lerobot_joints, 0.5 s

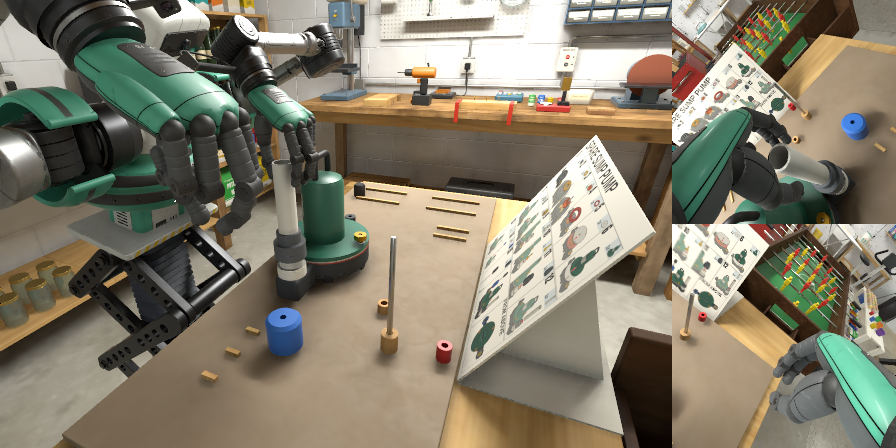R joints 101 68 -52 97 80 -93 20, 539 -354 1126, 0 0 -100, 100 8 0, 16, tips 15 32 124, 24 63 125, 6 62 125, -10 40 66, -22 39 59. L joints 128 20 -88 111 80 -83 78, 435 -81 1062, 3 -1 -100, -96 27 -3, 48, tips 15 -15 125, 24 -78 125, 6 -78 125, -10 -40 66, -22 -39 60. Torso joints 190. Base. Camera 757 -577 1254, -38 81 -43, 91 42 -3
{"right_j1.pos": 100.7, "right_j2.pos": 67.9, "right_j3.pos": -52.2, "right_j4.pos": 96.7, "right_j5.pos": 79.5, "right_j6.pos": -92.7, "right_j7.pos": 20.5, "right_grip.pos": 16, "right_thumb_x.pos": 14.9, "right_thumb_y.pos": 31.7, "right_thumb_z.pos": 124.4, "right_index_x.pos": 23.6, "right_index_y.pos": 62.8, "right_index_z.pos": 125.2, "right_middle_x.pos": 6.0, "right_middle_y.pos": 62.0, "right_middle_z.pos": 125.2, "right_ring_x.pos": -9.8, "right_ring_y.pos": 40.2, "right_ring_z.pos": 65.6, "right_little_x.pos": -21.6, "right_little_y.pos": 39.4, "right_little_z.pos": 59.4, "left_j1.pos": 127.6, "left_j2.pos": 19.6, "left_j3.pos": -87.5, "left_j4.pos": 110.6, "left_j5.pos": 79.9, "left_j6.pos": -82.9, "left_j7.pos": 78.2, "left_grip.pos": 50, "left_thumb_x.pos": 14.6, "left_thumb_y.pos": -14.9, "left_thumb_z.pos": 124.7, "left_index_x.pos": 23.8, "left_index_y.pos": -77.9, "left_index_z.pos": 125.5, "left_middle_x.pos": 6.0, "left_middle_y.pos": -77.9, "left_middle_z.pos": 125.3, "left_ring_x.pos": -9.9, "left_ring_y.pos": -40.2, "left_ring_z.pos": 66.1, "left_little_x.pos": -21.5, "left_little_y.pos": -39.1, "left_little_z.pos": 59.6, "t1.pos": 190.1, "forward.pos": 0.0, "left.pos": 0.0, "turn_left.pos": 0.0}

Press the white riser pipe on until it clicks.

{"right_j1.pos": 100.6, "right_j2.pos": 67.9, "right_j3.pos": -52.3, "right_j4.pos": 96.7, "right_j5.pos": 79.5, "right_j6.pos": -92.7, "right_j7.pos": 20.5, "right_grip.pos": 17, "right_thumb_x.pos": 14.8, "right_thumb_y.pos": 31.8, "right_thumb_z.pos": 124.4, "right_index_x.pos": 23.4, "right_index_y.pos": 62.9, "right_index_z.pos": 125.5, "right_middle_x.pos": 6.1, "right_middle_y.pos": 62.0, "right_middle_z.pos": 125.3, "right_ring_x.pos": -9.8, "right_ring_y.pos": 40.3, "right_ring_z.pos": 65.7, "right_little_x.pos": -21.1, "right_little_y.pos": 39.6, "right_little_z.pos": 58.5, "left_j1.pos": 127.9, "left_j2.pos": 19.0, "left_j3.pos": -86.1, "left_j4.pos": 108.3, "left_j5.pos": 82.6, "left_j6.pos": -84.2, "left_j7.pos": 76.4, "left_grip.pos": 39, "left_thumb_x.pos": 15.0, "left_thumb_y.pos": -21.7, "left_thumb_z.pos": 124.7, "left_index_x.pos": 23.8, "left_index_y.pos": -74.1, "left_index_z.pos": 125.5, "left_middle_x.pos": 6.0, "left_middle_y.pos": -75.1, "left_middle_z.pos": 125.3, "left_ring_x.pos": -9.9, "left_ring_y.pos": -40.3, "left_ring_z.pos": 66.1, "left_little_x.pos": -20.5, "left_little_y.pos": -39.1, "left_little_z.pos": 59.1, "t1.pos": 190.2, "forward.pos": 0.0, "left.pos": 0.0, "turn_left.pos": 0.0}
